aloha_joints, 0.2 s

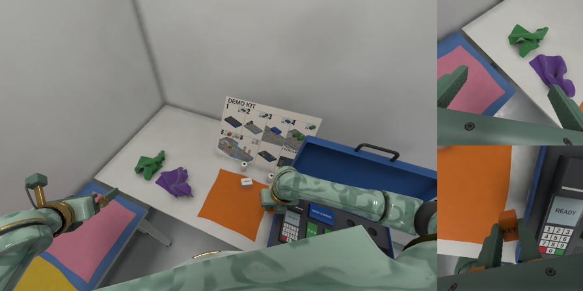R joints 13 50 -55 115 66 -95 96, 267 -250 105, 1 -1 -100, -21 -98 1, 21. L joints -19 37 -2 141 40 -88 56, 353 298 278, 67 0 -74, -1 -100 -1, 110. Torso joints 518. Base. Head -12 52. Camera 95 -15 749, 61 -12 -78, -20 -98 0
[-0.336, 0.641, -0.038, 2.464, 0.705, -1.540, 0.971, 1.00, 0.234, 0.878, -0.965, 2.013, 1.148, -1.664, 1.677, 0.19, 0.518, 0.000, 0.000, 0.000, -0.201, 0.900]

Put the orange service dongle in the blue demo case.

[-0.336, 0.640, -0.038, 2.465, 0.705, -1.541, 0.971, 1.00, 0.128, 0.992, -0.945, 2.092, 1.082, -1.559, 1.717, 0.16, 0.518, 0.000, 0.000, 0.000, -0.201, 0.900]
